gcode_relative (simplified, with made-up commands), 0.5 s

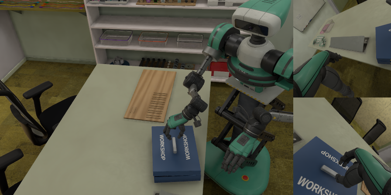R 589 -18 160, 3 -3 -100, 80 -60 4, 29, tips 15 25 124, 24 69 125, 6 69 125, -10 40 66, -21 39 59. L 547 295 245, 1 0 -100, -100 0 -1, 96, tips 15 12 123, 21 -106 124, 4 -106 125, -13 -107 122, -28 -104 102. Base. Camera 1240 694 1196, -45 -64 -63, -79 61 -6

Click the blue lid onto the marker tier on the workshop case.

T1 G91 G1 X0.2 Y0.3 Z-20.0 A0.0 B0.0 C0.0 S32.1
T1 M100 (thumb) -1.1 -1.6 1.3
T1 M100 (index) 0.0 1.6 0.0
T1 M100 (middle) 0.0 1.7 1.2
